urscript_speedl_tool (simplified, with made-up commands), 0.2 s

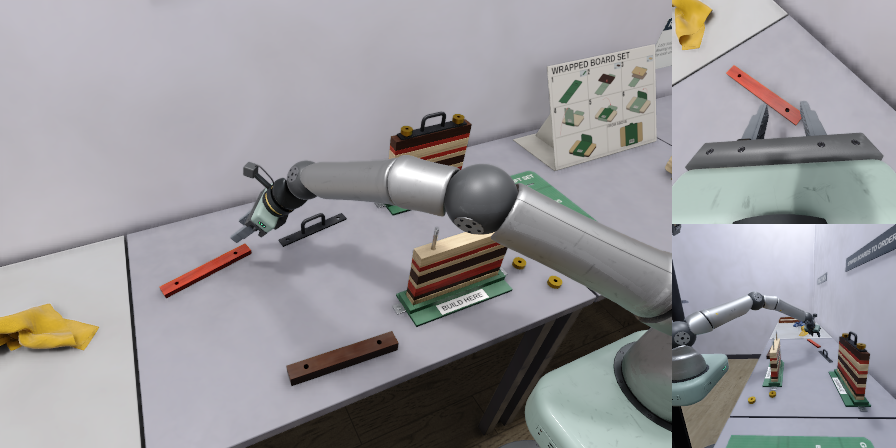R -219 676 722, -70 70 12, 18 1 98, 46. Camera 777, 0 68 74, 100 1 0

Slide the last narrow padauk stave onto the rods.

speedl(in_tool([-0.006, -0.005, 0.157, -0.07, 0.00, 0.08]), a=5)
rq_move(149)
